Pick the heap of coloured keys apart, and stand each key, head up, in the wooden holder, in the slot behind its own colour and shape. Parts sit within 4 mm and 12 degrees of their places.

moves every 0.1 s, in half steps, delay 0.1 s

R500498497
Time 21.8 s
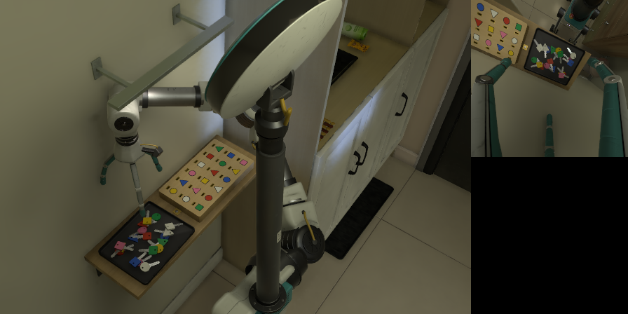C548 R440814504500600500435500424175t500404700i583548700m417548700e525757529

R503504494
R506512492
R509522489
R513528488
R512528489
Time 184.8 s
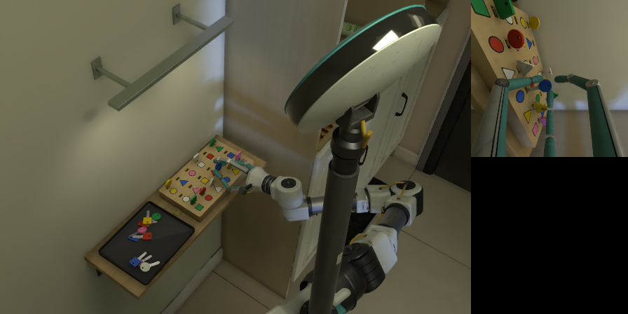C548 R500855562423526559527430566030t500477700i517510699m482512699e645835514

R507502490505506504500
R509502487505506506500
R511506488507506508500
R508512489507504508500
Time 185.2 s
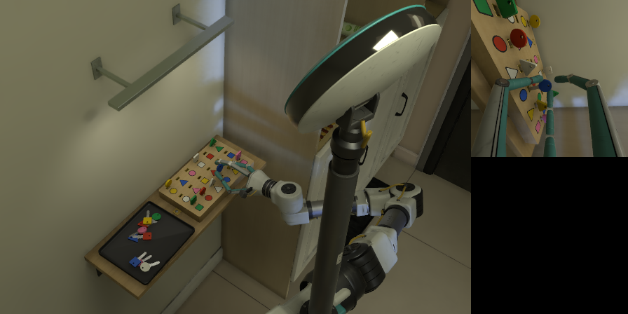C548 R501856561425523562531430564030t500478700i516510699m481512699e645837513

R504516491505502506500
R503516492
R501512496498502499500
R500508497495504494500
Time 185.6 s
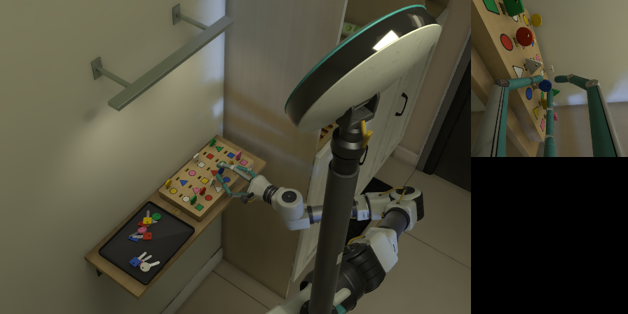C548 R502858561425519563534429562030t500478700i516510699m481512700e646840512

R498504496
hold
R498498496500500497500
hold
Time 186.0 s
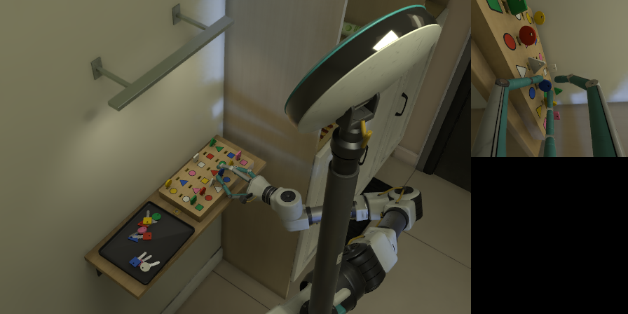C548 R502860561426522564533429563030t500478700i516510699m481512700e645840512

hold
R500498497
Rt500502500m501498500
R500496497t500499500m500499500
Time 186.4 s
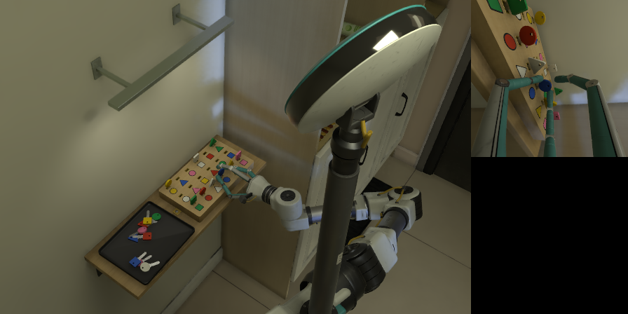C548 R502860561426523564533429563030t500478700i516510699m481512700e645840512

Ri501501500m499500500
Rt500498500i502501500m499501500
Rt500498500i503502500m498501500
Rt500497500i503502500m498502500
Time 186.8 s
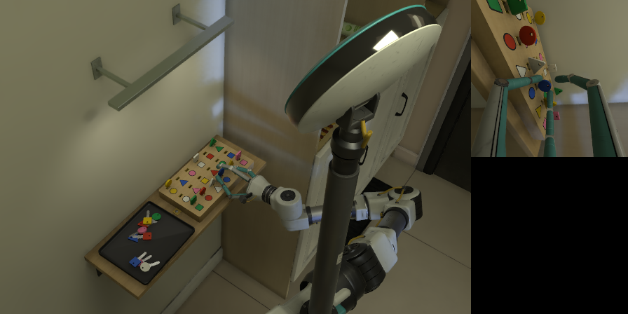C548 R502860561426523564533429563033t500476700i518511699m480513700e645840512

Ri505503500m497501500
hold
hold
hold
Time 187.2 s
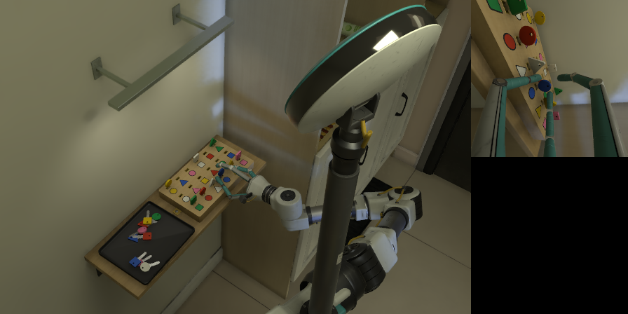C548 R502860561426523564533429563041t500473700i523514699m477514700e645840512

R501494496
R500490493
R501476486
R496456475
R484440454496500495500
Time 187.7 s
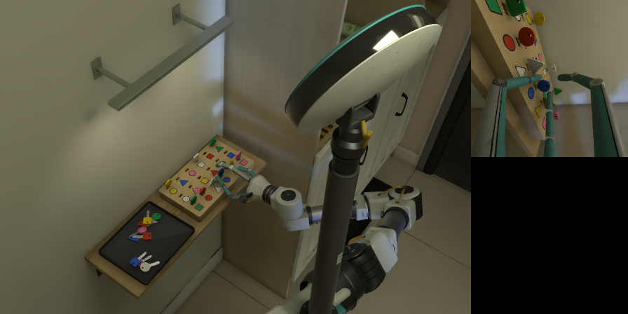C548 R502858560426523564533429563041t500473700i523514699m477514700e645839512

R462436427490498483500e451492533
R442446403483496473500e411500551
R428462388480496466500e372508563
R423480382482494464500e345510560
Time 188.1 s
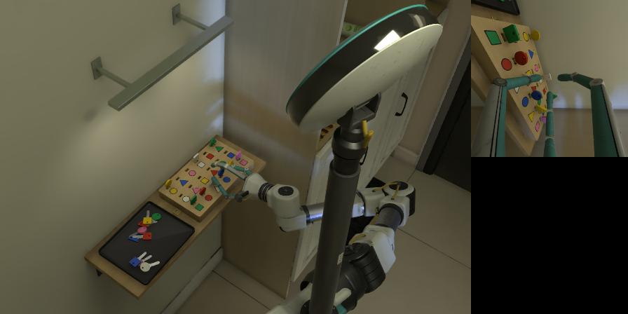C548 R497849550428530562528430566041t500473700i523514699m477514700e637839517

R419490381480494466500e329508553
R418496382481494469500e323502542
R418502385482496470500e321496528
R418504388484496471500e323492514
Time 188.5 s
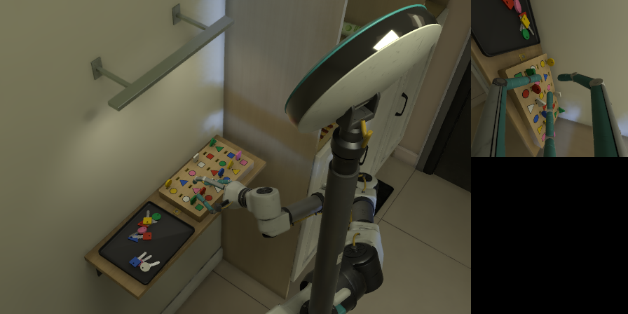C548 R484849530434551555512435575041t500473700i523514699m477514700e609841527

R418508388485496474500e328488501
R417512387483496475500e336488487
R417514390482496474500e345482478
R416518389482494474500e361452477
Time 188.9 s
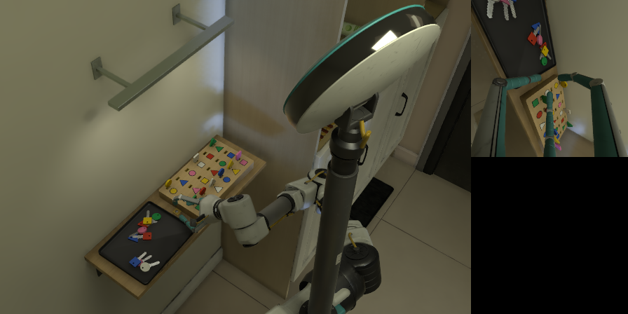C548 R469852509443567547499442582041t500473700i523514699m477514700e571839527

R416520391480494473500e375418481
R415524393480494473500e387392479
R416528394478494469500e392386471
R419532401473494465500e398416457
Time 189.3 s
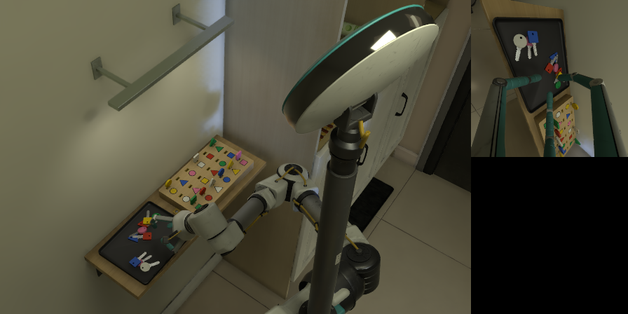C548 R455857490453580537488453587041t500473700i523514699m477514700e549823522

R423536412468492459500e400456447
R439536431469492465500e422488450
R462530457478494476500
R484520478
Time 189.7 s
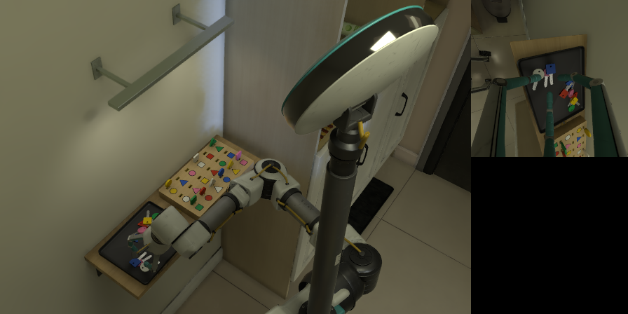C548 R445863477470592523478470593041t500473700i523514699m477514700e536817515

R497512490
hold
hold
hold
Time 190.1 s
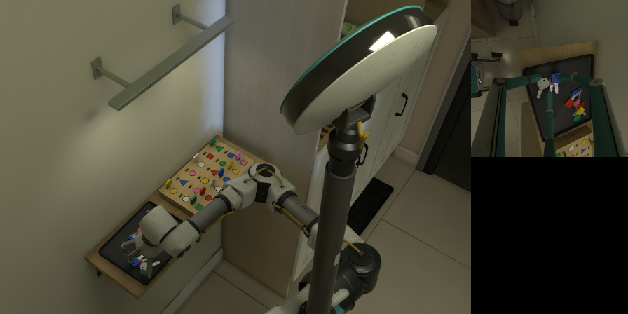C548 R443866474474595518475475594041t500473700i523514699m477514700e534818514

hold
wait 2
R501508498
R501516498
R500522500
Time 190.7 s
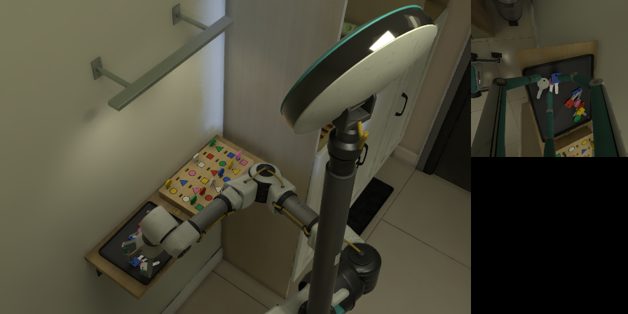C548 R443867474473595518475475594041t500473700i523514699m477514700e534818514

R498524499
R498518499
R498512499t500503500i499499501m503497500
R500506497t500509500i494496501m505496500
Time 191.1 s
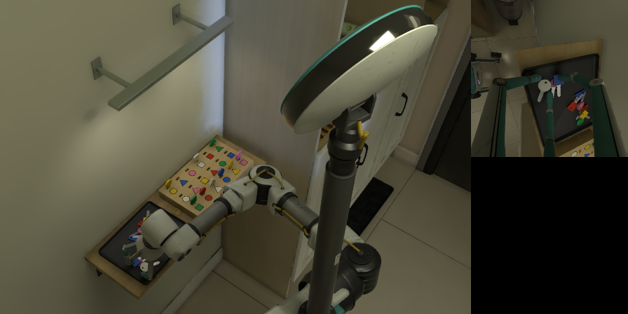C548 R443871474474595518475475594041t500473700i523514699m477514700e535821514

Rt500506500i491494501m505497500
Rt500501500i495497500m501499500
Rt500502499i498499499m503497499
Rt500504499m504497499
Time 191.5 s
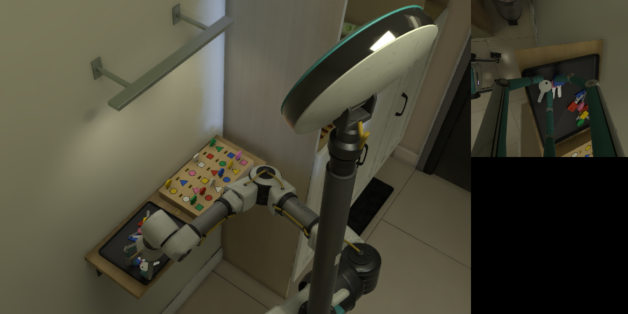C548 R443871474473595518475475594032t500478700i518510700m479513700e535821514

R501500498
R502496497m503496499
R502492497
R500484497
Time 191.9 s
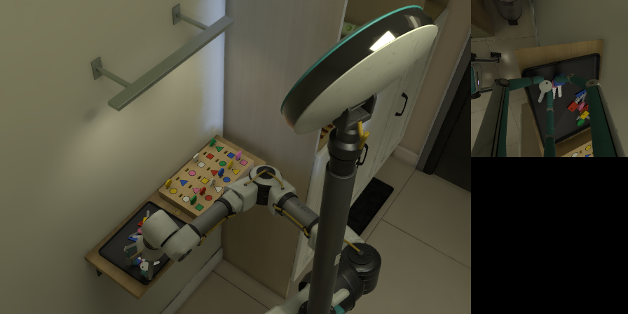C548 R443871474473595518475475594030t500479700i517510699m480513700e535821514

R500476497i498499500
R500468497
R500466497
R500468497
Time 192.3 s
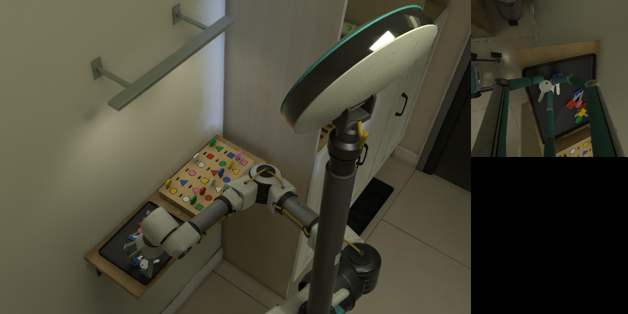C548 R443867474473595518475475594029t500479700i515509699m480513700e534819514

R500476497
R500486497
R500492497
hold
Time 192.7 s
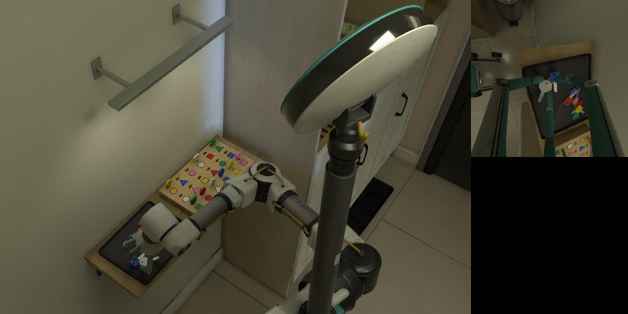C548 R443864474473595518475475594029t500479700i515509699m480513700e534818514

hold
hold
R505494504502484494500
R513488512507464488500
R534478535511432478500
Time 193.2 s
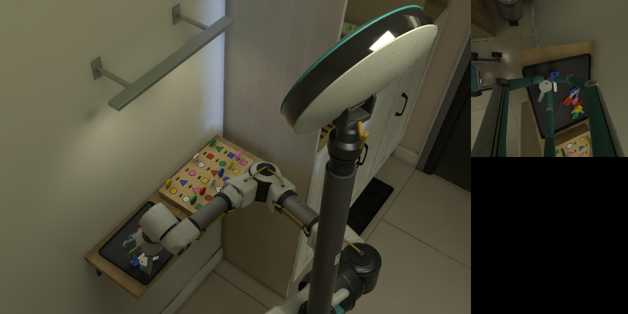C548 R443864474474595518473475593029t500479700i515509699m480513700e534817514

R555472557513406472500
R573470576512392469500e573460549
R583470586511390471500
R590474591510394473500
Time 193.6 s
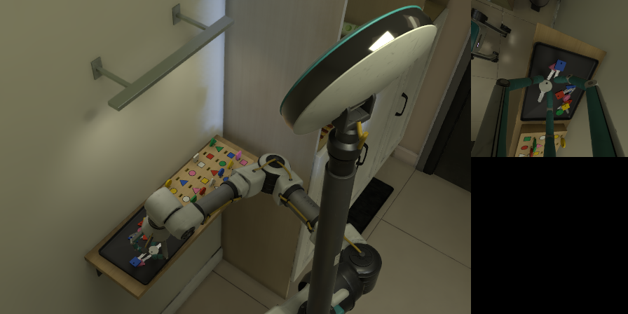C548 R451860483480597513431476568029t500479700i515509699m480513700e542812519

R591478592508396476500e601458544
R591484592505396476500e600460539
R591490592502394477500e600470533
R590502591499388477500
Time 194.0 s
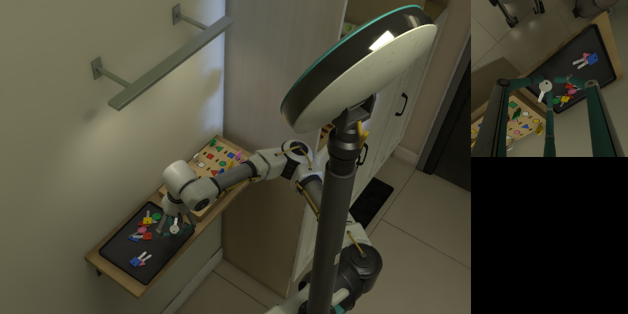C548 R467857498488599508402486514029t500479700i515509699m480513700e558805527

R584514589498384479500
R571534572496390482500
R553548553496404485500
R530546530497436490500
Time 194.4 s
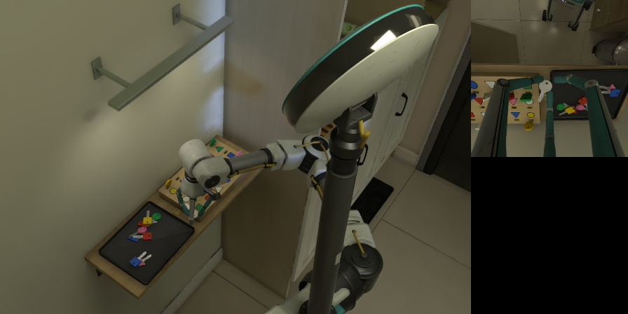C548 R484860514497600501416498445029t500479700i515509699m480513700e574808532

R513534512499466494500
R504518501
R501510496504496501500
R500504493516500505500
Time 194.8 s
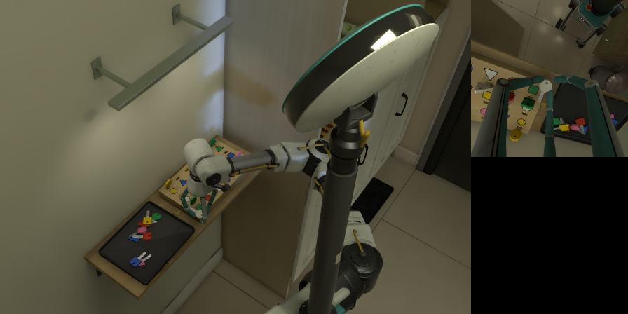C548 R487866517500600499430500429029t500479700i515509699m480513700e575810532

R501506488533500509500
R503508485548500513500
R503508482558500515500e500492500
R503510482563500516500e491474498
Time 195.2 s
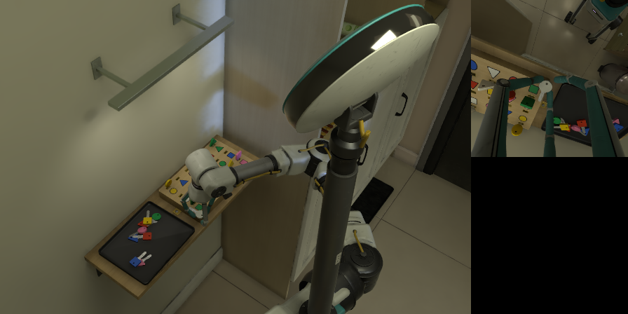C548 R487867517496599515430508429029t500479700i515509699m480513700e576810532

R503512482564500517500e481468496
R503512482566500518500e464460491
R502514484563500519500e451456486
R501512486557500517500e443454483
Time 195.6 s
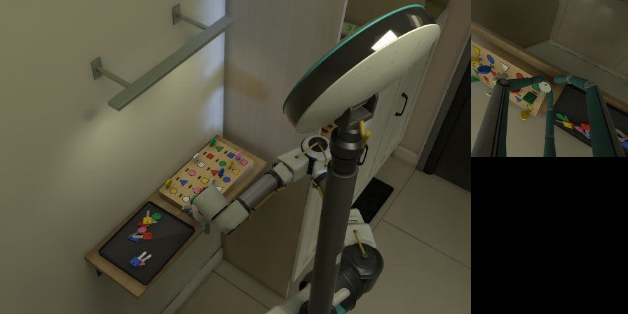C548 R487868517487586550428527436029t500479700i515509699m480513700e572805531

R501510488548500515500e443460480
R500506493533500509500e461474486
R501502496
hold
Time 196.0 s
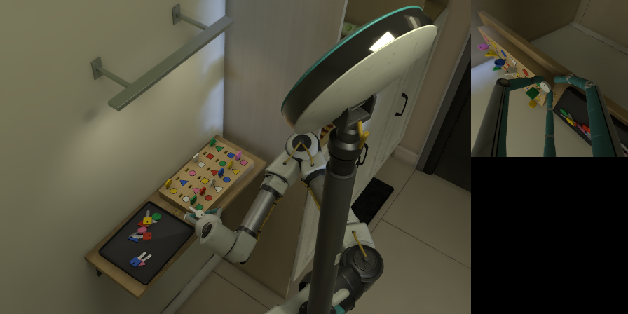C548 R486869517480566572425538445029t500479700i515509699m480512700e562799528

hold
hold
R500494497e506488502
R501484496e508464499
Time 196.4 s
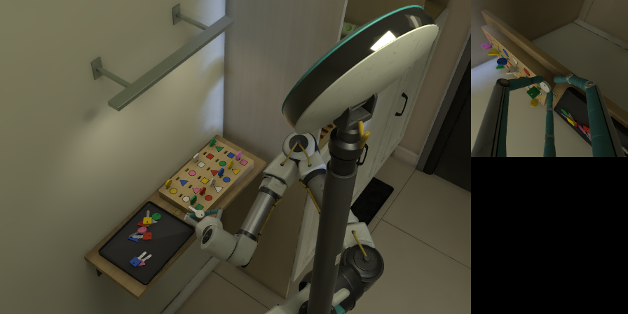C548 R486869517480564574425539446029t500479700i515509699m480512700e561798528

R508450493e514426491
R513416489498502506500e528396486
R511406495489516529500e552412493
R501414506476532557500
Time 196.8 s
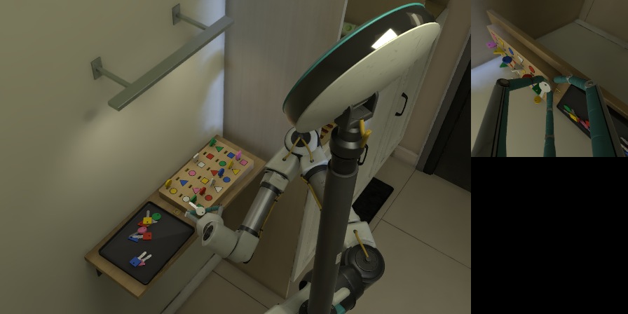C548 R487862517480564574425538446029t500479700i515509699m480512700e562788526

R490430520464548580500
R484444528454556593500
R478458533448562598500e596564531
R471468536442564599500e589582528
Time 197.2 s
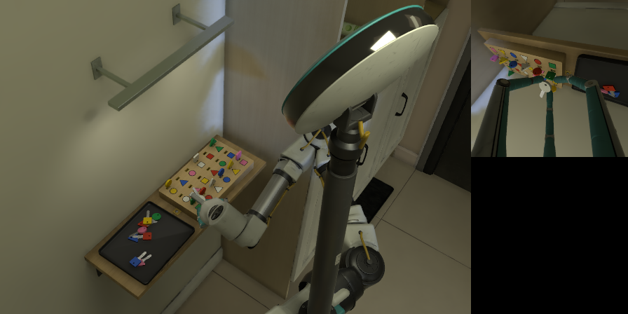C548 R485849520468568567406488468029t500479700i515509699m480512700e579788530

R466476540436566597500e581590522
R464482543431564594500e580592516
R462486549428566588500e572586510
R461492546423564585500e566582504
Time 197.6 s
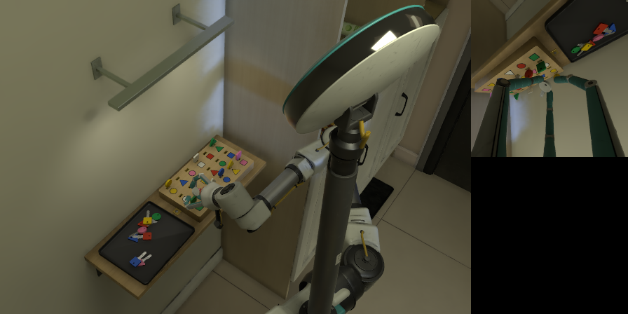C548 R480846525455569557421439511029t500479700i515509699m480512700e589799533

R461500546418564581500e560580499
R462506544414564576500e557578497
R465510541410564573500e549574494
R468514536406564567500e546572492
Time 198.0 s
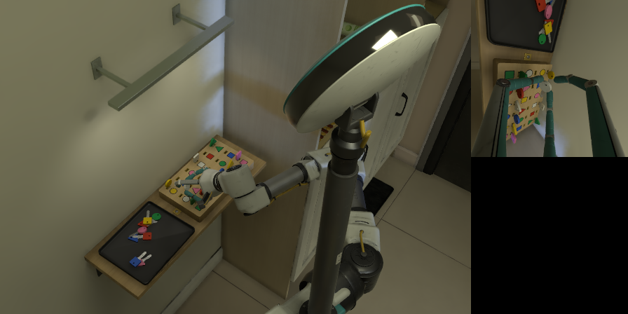C548 R472846533441568544469431565029t500479700i515509699m480512700e598812533

R475518531402562562500e545570489
R481522526404558556500e545566486
R488526516426542543500
R492526507454526526500
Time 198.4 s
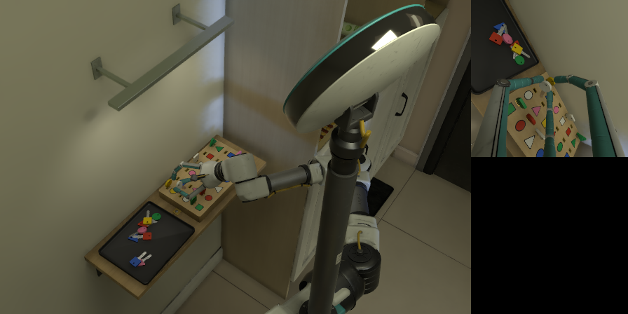C548 R467849538430565530519476595029t500479700i515509699m480512700e604824532

R494520501478512513500
R497512498
R500506497
hold
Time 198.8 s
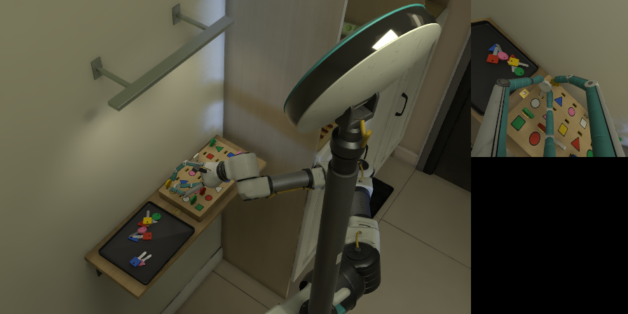C548 R465853539426562525531499595029t500479700i515509699m480512700e607829530

hold
hold
hold
R498498496506504502500i499499499m504495498
R496500495511508505500m505495498
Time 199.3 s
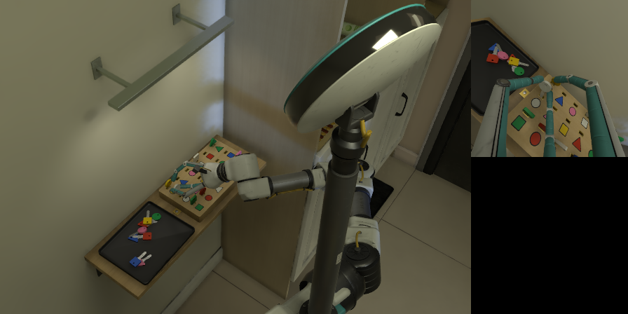C548 R466853539426562525532499595029t500479700i515509699m480512700e607829530

R496504495511508505500
R498508496
R498510496t500504499
R500512497
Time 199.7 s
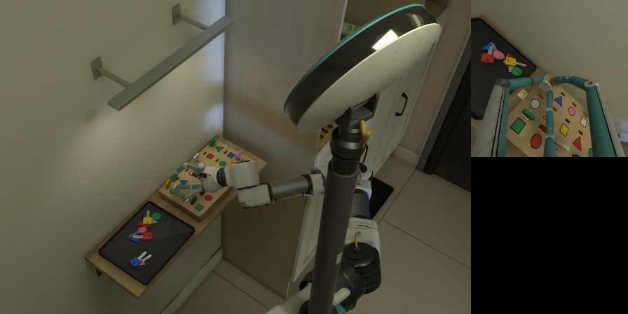C548 R465854539425559531535495593028t500479700i514508698m480512700e607832530

R501510498496498499500
R503504502490496497500
R505498506480490493500
R506496509472486492500
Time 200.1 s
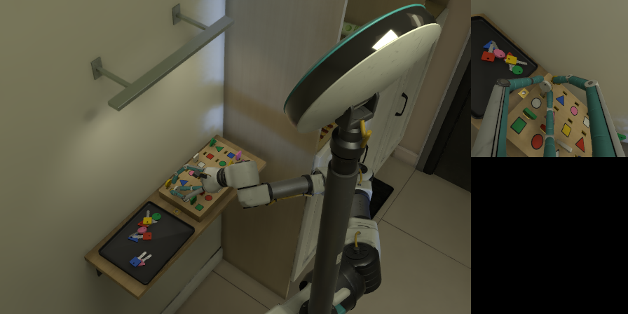C548 R465856539425560528534499594028t500479700i514508698m480512700e607833529

R507498510467482491500
R509500514463480493500
R508502516461480496500
R508506516461480499500e505476504
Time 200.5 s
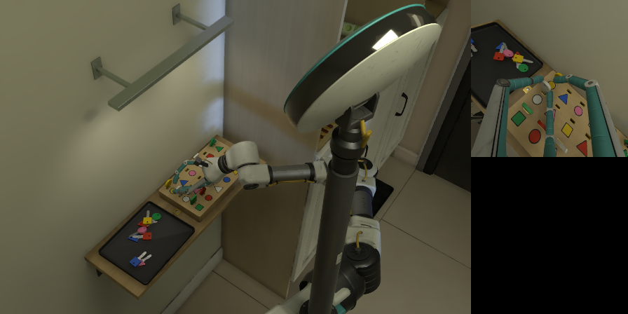C548 R467857541426568505523518596028t500479700i514508698m480512700e610826530

R506510512468482496500
R502512507478486493500
R500510500486488492500
R497510498492492494500m503495499
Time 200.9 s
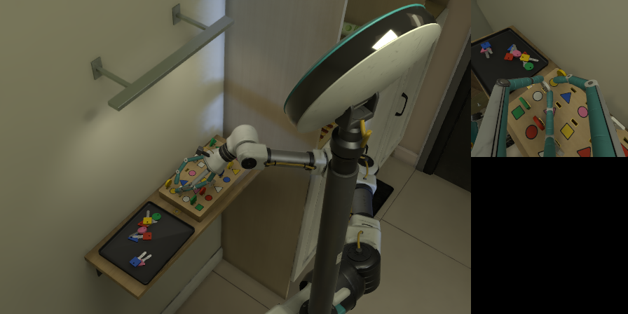C548 R468859542428569489516532593027t500479700i514508698m480512700e609824531

hold
R500502497500498497500
hold
hold
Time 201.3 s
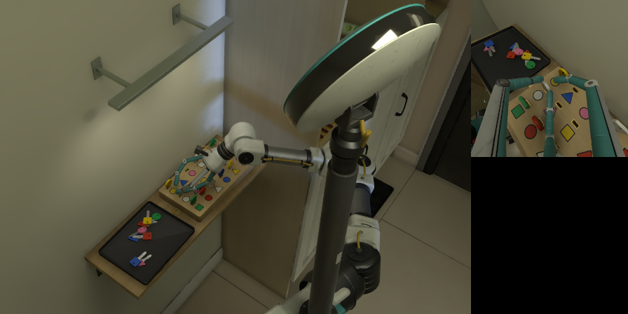C548 R468860542430570485514534593028t500479700i514508698m480513700e607824531

hold
R501498498t500502499m502497499
R503498500t500501500m500500501
R506494499t500499500i501501500m499500500
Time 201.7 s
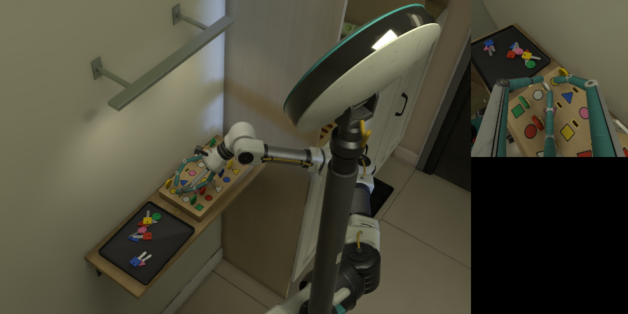C548 R468861542430570485514534593028t500479699i514508698m480513700e607824531

R510488500t500498500i502501500m499501500
R516474499501498498500t500497500i503501500m498501499
R516460492506496495500t500497500i503502500m497501500
R497454460519484484500t500495500i507504501m496502500
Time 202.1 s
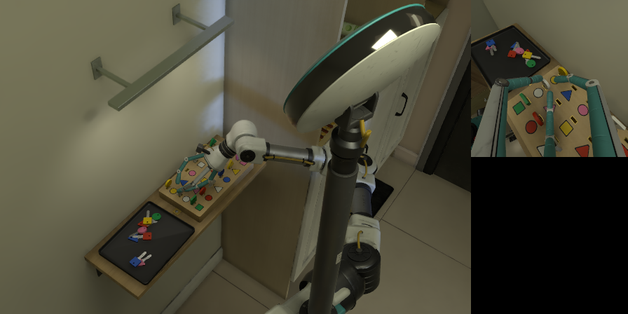C548 R470858542431570485514533593033t500476700i516509698m478514700e608823531

R471460422530472472500i507504501m498500500
R448474395534466468500e393450514
R436488384532468469500i503502500m500499499
R434498384529470471500
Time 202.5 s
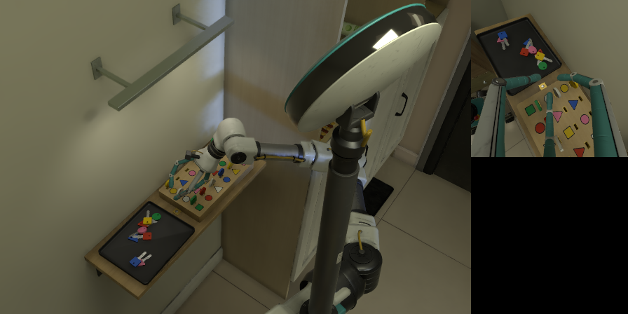C548 R466854530444582487503517598043t500472700i523513699m475515700e598817533

R432506383525470473500
R431512385522470477500
R431516385521468475500
R432518386519468477500e367470465
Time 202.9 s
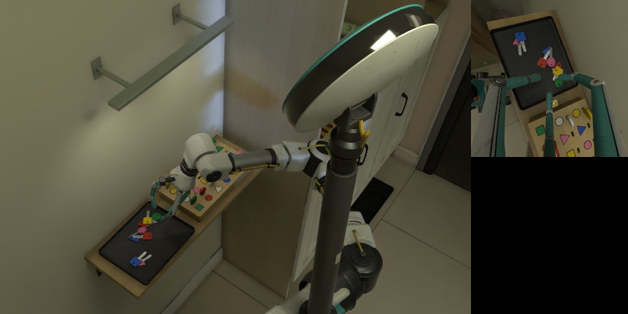C548 R455856511459591491486504599044t500472700i525514699m475514699e576811532

R430520386519466477500e367468455
R431526388519464474500
R430530389518458471500
R431536395518448466500
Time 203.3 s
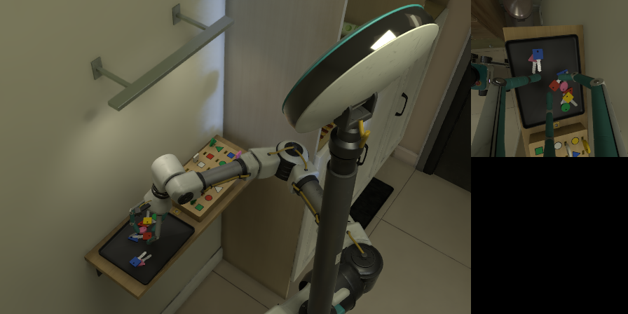C548 R444860493474596494466496594044t500472700i525514699m475514699e552806525

R437540404518442461500
R455536432514454471500
R478528462507474483500
R495516489
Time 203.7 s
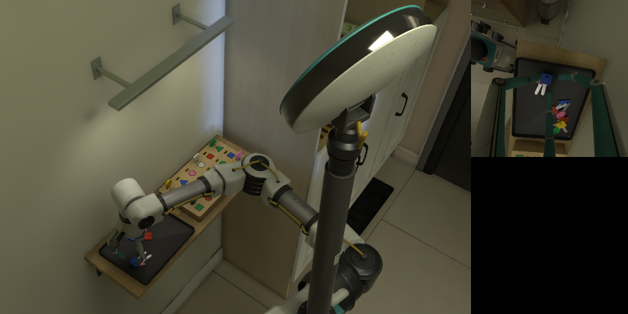C548 R436867479495600499440498580044t500472700i525514699m475514699e528803509

R503508500
hold
hold
R501500496
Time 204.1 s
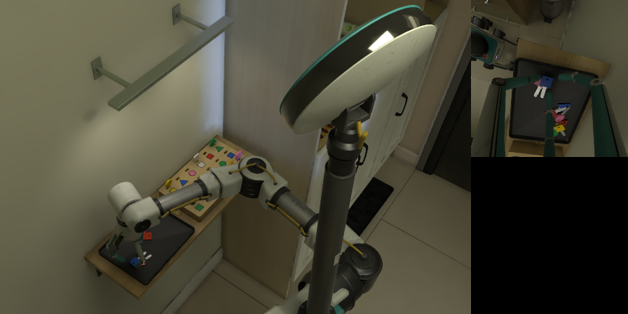C548 R436869478496600499438498579044t500472700i525514699m475514699e526804507

hold
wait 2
R500488497499490502500t500502500i498499500m502499500
R500478497495478504500
R501468496488452509500
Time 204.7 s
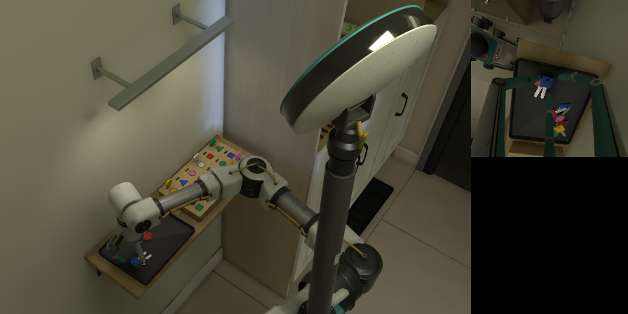C548 R436868478496600499436498577042t500473700i524514699m476514699e527804508

R500468493483426513500t500502500m501499500e525506521
R500480493479408519500t500501500e527520525
R499496492479406522500
R500512493485426521500
